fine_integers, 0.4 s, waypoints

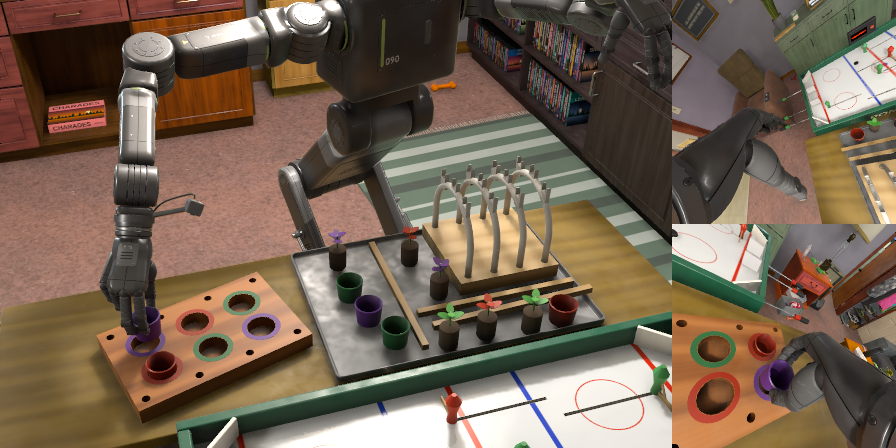R 372 -731 90, 0 0 -100, 81 -59 0, 43, tips 15 17 124, 24 75 125, 7 75 125, -10 42 56, -22 42 51. L 599 80 426, 0 0 -100, -100 0 0, 96, tips 15 12 123, 21 -106 124, 4 -106 125, -13 -107 122, -28 -104 102. Base. Camera 1406 -931 979, -71 40 -58, 50 87 -2
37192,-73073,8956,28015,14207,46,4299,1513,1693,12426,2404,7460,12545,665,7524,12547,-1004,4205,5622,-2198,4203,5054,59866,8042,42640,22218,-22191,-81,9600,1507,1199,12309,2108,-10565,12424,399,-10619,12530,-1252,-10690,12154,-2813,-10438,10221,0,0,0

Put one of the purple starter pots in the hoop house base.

36792,-73766,7956,28045,14107,8,2847,1601,2897,12248,2357,6854,12469,653,6906,12415,-1029,4181,5656,-2138,4171,5120,59875,8017,42650,22222,-22192,-29,9600,1507,1199,12309,2108,-10565,12424,399,-10619,12530,-1252,-10690,12154,-2813,-10438,10221,10,2,1
